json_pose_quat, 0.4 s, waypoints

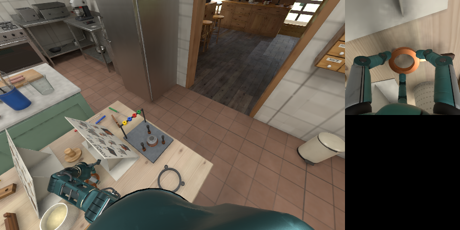R 496 301 836, 0 -1 -100, -94 33 0, 64, tips 0 -37 152, 37 21 152, -36 21 152. Base. Head -26 49. Camera 101 -34 1643, 59 -29 -75, -43 -90 0
{"arm": {"position": [0.496, 0.301, 0.836], "rotation": [0.001, 0.579, -0.815, 0.003], "gripper": 0.064, "thumb": [0.000, -0.037, 0.152], "index": [0.037, 0.021, 0.152], "middle": [-0.036, 0.021, 0.152]}, "base": [0.000, 0.000, 0.000], "head": [-0.449, 0.850]}

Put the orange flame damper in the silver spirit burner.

{"arm": {"position": [0.540, 0.344, 0.984], "rotation": [0.015, 0.601, -0.798, -0.041], "gripper": 0.049, "thumb": [0.000, -0.026, 0.150], "index": [0.022, 0.012, 0.148], "middle": [-0.023, 0.014, 0.149]}, "head": [-0.446, 0.850]}
